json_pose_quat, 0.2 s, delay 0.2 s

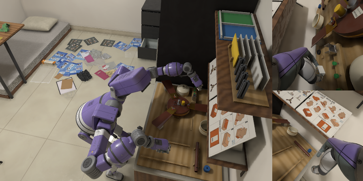R 452 -301 1061, 20 6 -98, 95 25 21, 20, tips 15 22 124, 15 71 125, 6 43 74, -10 40 66. L 664 445 899, 40 34 -85, -58 81 5, 14, tips 15 -27 124, 16 -67 125, 6 -44 63, -10 -42 56. Base. Camera 454 -946 2181, -17 69 -71, 97 23 -1
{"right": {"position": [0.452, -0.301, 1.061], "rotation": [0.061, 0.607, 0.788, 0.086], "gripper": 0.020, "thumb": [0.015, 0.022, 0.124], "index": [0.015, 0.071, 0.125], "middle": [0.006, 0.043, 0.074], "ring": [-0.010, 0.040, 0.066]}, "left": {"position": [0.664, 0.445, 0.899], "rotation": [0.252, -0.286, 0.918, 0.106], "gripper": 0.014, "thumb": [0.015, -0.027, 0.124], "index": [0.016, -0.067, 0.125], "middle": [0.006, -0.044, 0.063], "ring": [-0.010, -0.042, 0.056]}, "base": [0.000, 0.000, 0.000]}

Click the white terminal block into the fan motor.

{"right": {"thumb": [0.015, 0.023, 0.124], "middle": [0.006, 0.044, 0.075]}, "left": {"position": [0.599, 0.391, 0.978], "rotation": [0.198, -0.170, 0.962, 0.081], "gripper": 0.000, "thumb": [0.016, -0.038, 0.122], "index": [0.016, -0.056, 0.123], "middle": [0.006, -0.044, 0.064]}}
